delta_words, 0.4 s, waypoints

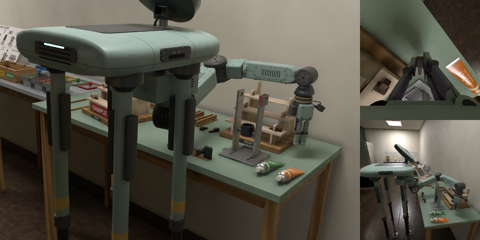R 485 520 1447, 3 100 0, 11 0 -99, 15. Base. Camera 594, 2 31 95, 100 -6 0

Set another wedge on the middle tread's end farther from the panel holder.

R right 6 up 66 away 49 tipaway 2 cw 24 tipright 2 close 15 B500500500
